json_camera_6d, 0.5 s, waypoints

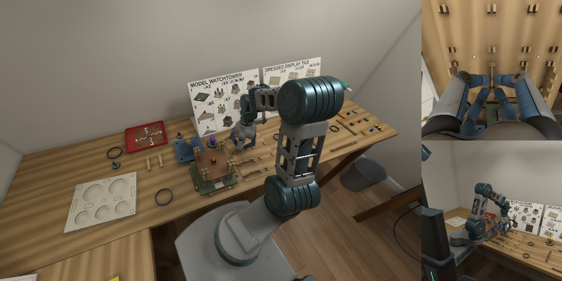R 155 22 828, 0 64 77, -42 69 -58, 23, tips 0 -21 158, 21 0 157, 0 21 158, -21 0 157. Base. Camera 705, 0 -65 -76
{"arm": {"position": [0.155, 0.022, 0.828], "rotation": [0.906, 0.326, -0.269, -0.423, 0.693, -0.585], "gripper": 0.023, "thumb": [0.000, -0.021, 0.158], "index": [0.021, 0.000, 0.157], "middle": [0.000, 0.021, 0.158], "ring": [-0.021, 0.000, 0.157]}, "base": [0.000, 0.000, 0.000]}

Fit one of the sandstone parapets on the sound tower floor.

{"arm": {"position": [0.155, 0.043, 0.853], "rotation": [0.906, 0.324, -0.272, -0.423, 0.689, -0.588], "gripper": 0.000, "thumb": [0.000, -0.010, 0.158], "index": [0.012, 0.000, 0.157], "middle": [0.000, 0.011, 0.158], "ring": [-0.011, 0.000, 0.158]}, "base": [0.000, 0.000, 0.000]}
